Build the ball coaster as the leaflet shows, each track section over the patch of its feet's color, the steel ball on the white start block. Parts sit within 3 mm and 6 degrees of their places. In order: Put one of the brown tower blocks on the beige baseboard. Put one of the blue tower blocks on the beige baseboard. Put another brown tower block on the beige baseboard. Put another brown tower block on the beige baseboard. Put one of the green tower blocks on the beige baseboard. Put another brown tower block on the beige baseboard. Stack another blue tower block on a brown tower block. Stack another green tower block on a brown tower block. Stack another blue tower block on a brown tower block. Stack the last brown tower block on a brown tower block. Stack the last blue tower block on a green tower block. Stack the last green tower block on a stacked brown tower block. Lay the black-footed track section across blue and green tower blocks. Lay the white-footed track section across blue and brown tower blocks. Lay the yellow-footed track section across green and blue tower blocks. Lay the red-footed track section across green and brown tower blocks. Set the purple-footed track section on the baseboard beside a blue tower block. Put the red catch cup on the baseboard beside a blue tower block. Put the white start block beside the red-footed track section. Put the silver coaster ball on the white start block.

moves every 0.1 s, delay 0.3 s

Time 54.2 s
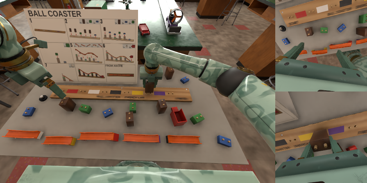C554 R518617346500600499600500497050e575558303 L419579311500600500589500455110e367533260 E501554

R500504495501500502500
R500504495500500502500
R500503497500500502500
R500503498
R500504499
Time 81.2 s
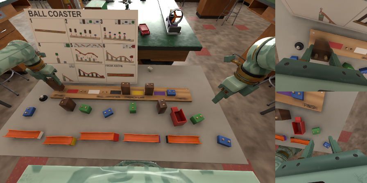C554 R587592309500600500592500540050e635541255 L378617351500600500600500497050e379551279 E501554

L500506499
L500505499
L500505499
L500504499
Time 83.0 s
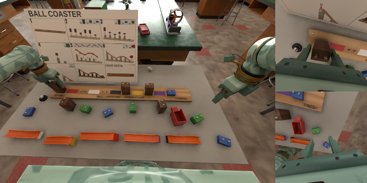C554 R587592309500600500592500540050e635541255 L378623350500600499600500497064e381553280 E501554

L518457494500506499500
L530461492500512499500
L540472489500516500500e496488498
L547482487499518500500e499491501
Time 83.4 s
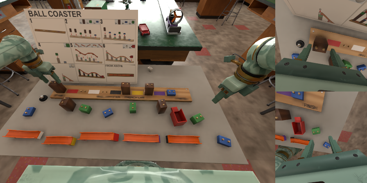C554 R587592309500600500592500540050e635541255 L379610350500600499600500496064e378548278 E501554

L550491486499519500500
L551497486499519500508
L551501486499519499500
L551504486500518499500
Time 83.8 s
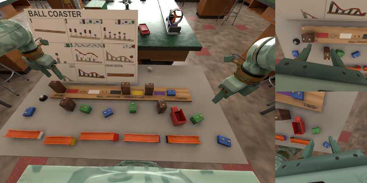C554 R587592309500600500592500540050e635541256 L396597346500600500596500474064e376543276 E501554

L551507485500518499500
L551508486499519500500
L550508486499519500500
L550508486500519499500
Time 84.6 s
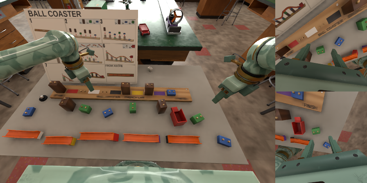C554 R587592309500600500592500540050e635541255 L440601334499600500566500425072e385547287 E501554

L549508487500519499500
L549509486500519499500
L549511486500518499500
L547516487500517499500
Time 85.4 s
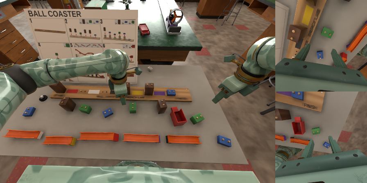C554 R587592309500600500592500540050e635541255 L484610322499600500516500401072e415556304 E501554

L501511500
L500503500
L499500500500500500500
hold
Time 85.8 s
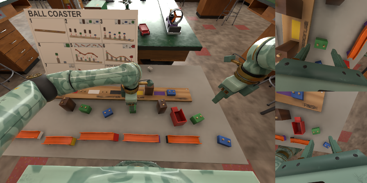C554 R587592309500600500592500540050e635541255 L493621320500600500503500400072e423566303 E501554

hold
hold
L500507500
L500515500500501501500
L500522500
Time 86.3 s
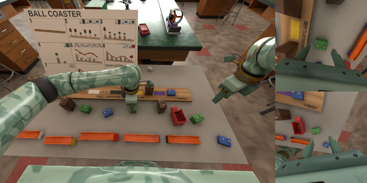C554 R587592309500600500592500540050e635541255 L493622320500600500503500400072e423566302 E501554

L500526500500501501500
L500523500
L500516500
L500508500
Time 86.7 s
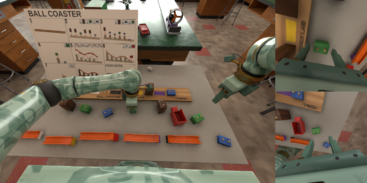C554 R587592309500600500592500540050e635541255 L493630320499600499502499400072e424570301 E501554

hold
hold
L500499499500500500464
hold
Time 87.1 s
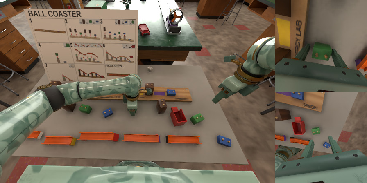C554 R587592309500600500592500540050e635541255 L493636320498600499501499400072e426574299 E501554

hold
hold
hold
hold
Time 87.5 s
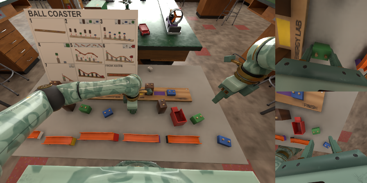C554 R587592309500600500592500540050e635541255 L493636320498600499501499400050e426574299 E501554

L499491500
L498482500500499500500
L495476503500496500500
L491474506500493500500
L487478507500488500500
L485485508499484500500
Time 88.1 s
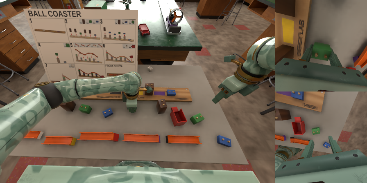C554 R587592309500600500592500540050e635541255 L493631320498600500503500400050e425572300 E501554

L484488509499483500500
L483490510500482500500
L483492511500482500500
L482493510500483500500e487496497
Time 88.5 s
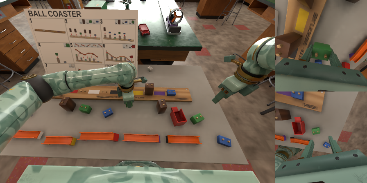C554 R587592309500600500592500540050e635541255 L487623324499600499523499403050e420565302 E501554

L481493511500483500500
L482494511500483500500
L482495511500482500500
L481496511500482500500
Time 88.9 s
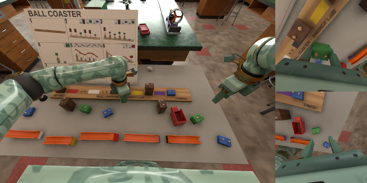C554 R587592309500600500592500540050e635541255 L479619329499600499548500412050e414561301 E501554

L481496511500483500500
L482496511501483500500
L482496511501483500500
L481497511500483500500
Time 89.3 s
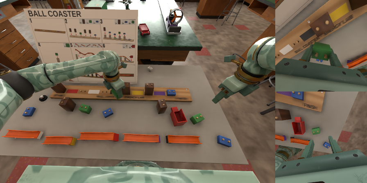C554 R587592309500600500592500540050e635541255 L471617334499600499570500429050e408559300 E501554

L481498511500482500500
L482498511500482500500
L481499512500483500500
L481501512501483500500
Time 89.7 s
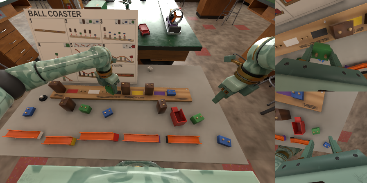C554 R587592309500600500592500540050e635541255 L463616339500600499587500450050e404556298 E501554

L482503511501482500500
L482506510500483500500
L484511509500485500500
L487516508501488500500
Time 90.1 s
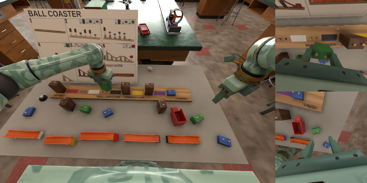C554 R587592309500600500592500540050e635541255 L454616344500600500597500476050e400555297 E501554

L493519505501493500500
L497517501
L499510500
hold
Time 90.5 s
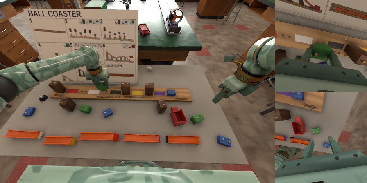C554 R587592309500600500592500540050e635541255 L448622348500600500600500496050e399557296 E501554

hold
hold
L500499499
hold
hold
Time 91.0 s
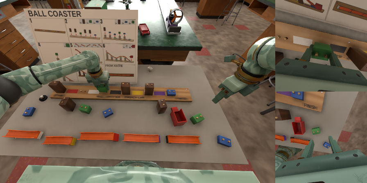C554 R587592309500600500592500540050e635541255 L448626348500600500600500497050e400559295 E501554

L500504500499500500500
L500508500498500500500
L500508499
L500505499
L500505500
L500505500
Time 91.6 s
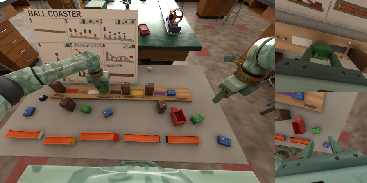C554 R587592309500600500592500540050e635541255 L448628348500600499600500497050e401560295 E501554

L500505500
L500504500
L500502499
hold
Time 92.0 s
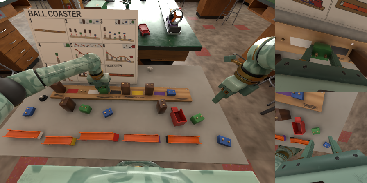C554 R587592309500600500592500540050e635541255 L448631348500600498600500497050e401561295 E501554

hold
L500500499500500500514
hold
hold
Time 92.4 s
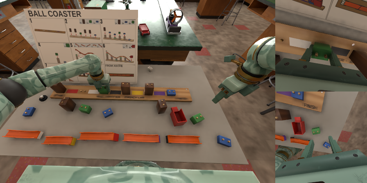C554 R587592309500600500592500540050e635541255 L447632348500600499600500497050e402562295 E501554

hold
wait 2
L500492500
L500482500
L502469499
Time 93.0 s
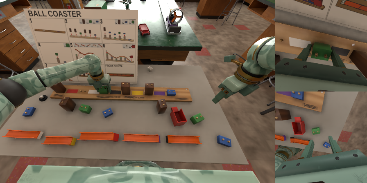C554 R587592309500600500592500540050e635541255 L448632348500600499600500497064e402562295 E501554

L506461497500501500500
L514462494501506500500
L522468492503512500500
L529475491504515499500
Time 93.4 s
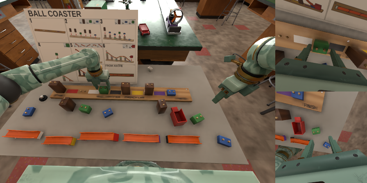C554 R587592309500600500592500540050e635541255 L448622348500600499600500497064e400558296 E501554

L533481490504516499500
L534486489504517499500
L535489488504517498508
L536491488505517498500
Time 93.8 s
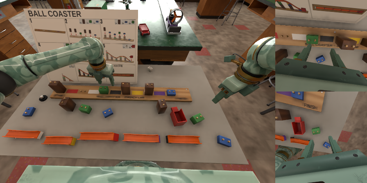C554 R587592309500600500592500540050e635541255 L459609345501600504598500479064e400552298 E501554

L537493488505517498500
L537495488504517497500
L537496487503516497500
L537496487504516497500e520510505
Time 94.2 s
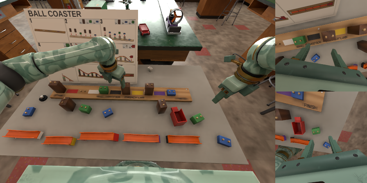C554 R587592309500600500592500540050e635541255 L475604340505599511588501453072e406551301 E501554

L537496487504517496500
L537496487504517496500
L537496487503516496500
L538496487503516496500
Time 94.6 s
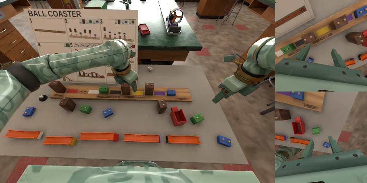C554 R587592309500600500592500540050e635541255 L492603334512598514574500432072e415554304 E501554

L538496487503517496500
L537497487503517495500
L537499486502517495500
L537501486502517495500
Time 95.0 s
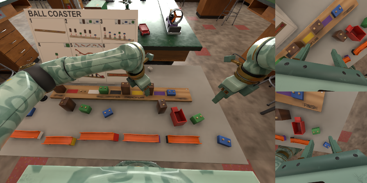C554 R587592309500600500592500540050e635541255 L509601329522597514554500416072e425557306 E501554

L537505486502516495500
L532513488502514495500
L525520490501512496500
L514520495500507497500
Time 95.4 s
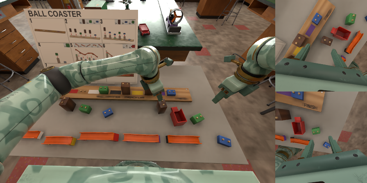C554 R587592309500600500592500540050e635541255 L525602323531594510530500405072e436561306 E501554

L504518498e503516492
L500511499
hold
hold
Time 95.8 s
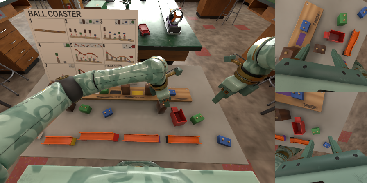C554 R587592309500600500592500540050e635541255 L535610320537593505515499401072e444568304 E501554

hold
hold
L500508500501500501500
L500517501501499501500
L499526500
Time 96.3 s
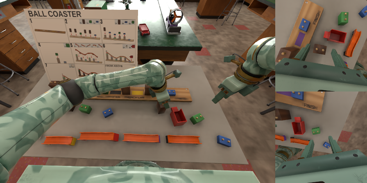C554 R587592309500600500592500540050e635541255 L535612320537593505516499401072e444570302 E501554

L499531500500499501500
L499526500
L500517500
L500509500
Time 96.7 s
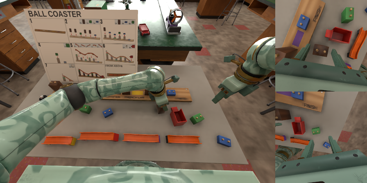C554 R587592309500600500592500540050e635541255 L534621320536593506516500401072e444574300 E501554

hold
hold
L499499500500500500464
hold
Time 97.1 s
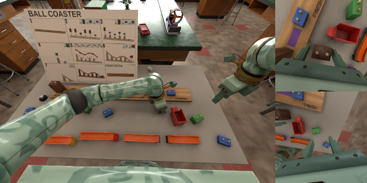C554 R587592309500600500592500540050e635541255 L535628320535593506517500401072e445578298 E501554

L500499500
hold
hold
hold
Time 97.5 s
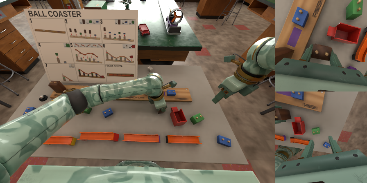C554 R587592309500600500592500540050e635541255 L534628320535593506517500401049e445578298 E501554

L500491499
L496482499500499500500
L481478497500495500500
L466479496500490500500
L455485495500486500500
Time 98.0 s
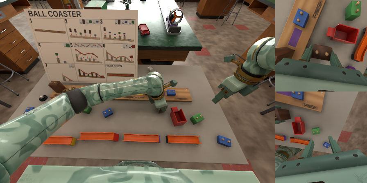C554 R587592309500600500592500540050e635541255 L534625320535593507517501401050e445577298 E501554

L449492494499484500500
L446496494499484500500
L446497495499484500500
L445497498499483500500
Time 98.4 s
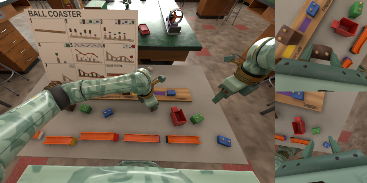C554 R587592309500600500592500540050e635541255 L519617318534593513534501406050e431574300 E501554

L445496501499483500500
L446496504500483501500
L445497507500483501500
L446497511500483500500
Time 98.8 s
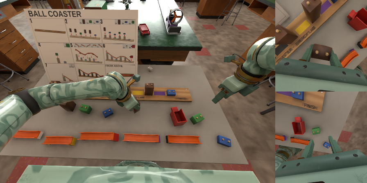C554 R587592309500600500592500540050e635541255 L494616317531593521556500417050e409572294 E501554

L446496514500483500500
L447496517500484500500
L449496519500484500500
L450496522500483500500
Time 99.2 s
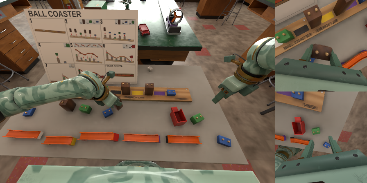C554 R587592309500600500592500540050e635541255 L471614321524593528576500435050e391567284 E501554

L450496524500483500500
L452496526500484500500
L453496527500483501500
L453496528500483501500
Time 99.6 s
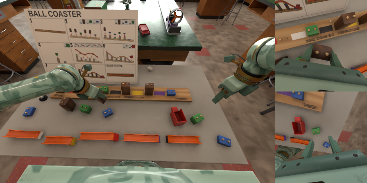C554 R587592309500600500592500540050e635541255 L448612330517593533590500456050e378560274 E501554

L454496528501484500500
L456502527501484500500
L461508524501485500500
L476513515501491501500
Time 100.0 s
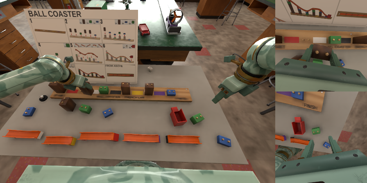C554 R587592309500600500592500540050e635541255 L427611342508593536598500480050e374556269 E501554

L490515505
L498510500
hold
L501500499
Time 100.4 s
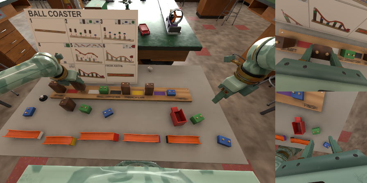C554 R587592309500600500592500540050e635541255 L413615351501593537600500497050e374556269 E501554

hold
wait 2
L500504500499500500500
L500508500498500500500
L500508500
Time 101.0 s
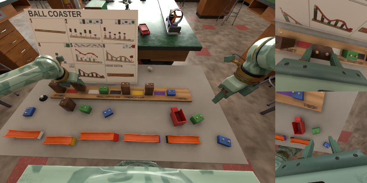C554 R587592309500600500592500540050e635541255 L413617351501593538600500497050e374557269 E501554

L500506499
L500505499
L500504500
L500504500
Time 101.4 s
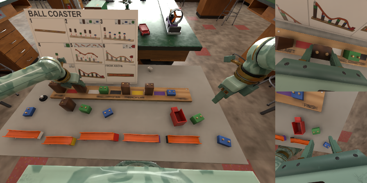C554 R587592309500600500592500540050e635541255 L413620351501593536600500497050e375558269 E501554

L500504500
hold
L500501499
hold
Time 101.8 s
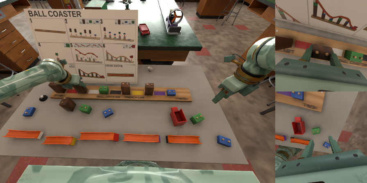C554 R587592309500600500592500540050e635541255 L412623351501593536600500497050e376559269 E501554

hold
L500499500500500500500
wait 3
L500500499500500500514
hold
hold
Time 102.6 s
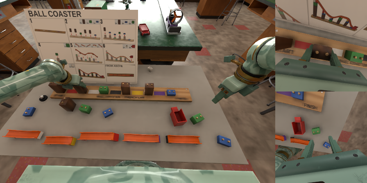C554 R587592309500600500592500540050e635541255 L412623351500593536600501497050e376559269 E501554

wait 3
L500491500
L500481499
L498468499
L495460497499501500500
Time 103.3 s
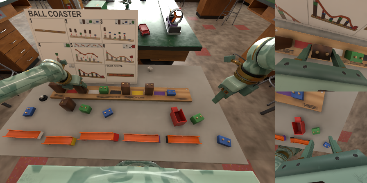C554 R587592309500600500592500540050e635541255 L412623351500593536600501497064e376559269 E501554

L490462494498506500500
L483469491497511500500
L477478487496515501500
L474488485496517501500
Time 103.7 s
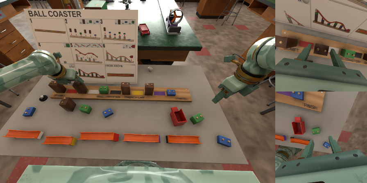C554 R587592309500600500592500540050e635541255 L411610350501593536600501497064e373554269 E501554

L471496484496518501500
L470501484495517501508
L471504484495517502500
L471507484496517503500
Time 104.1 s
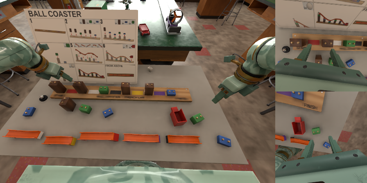C554 R587592309500600500592500540050e635541255 L402600345507595530597501476064e369548262 E501554

L472510483496517503500
L472511484496517503500
L472511485497518503500
L472512484497518503500
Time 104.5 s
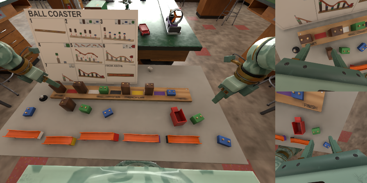C554 R587592309500600500592500540050e635541255 L389602338512597521587500451072e366545256 E501554

L471512484497517503500
L471512485497517504500
L472512485497517504500
L472512485497517504500
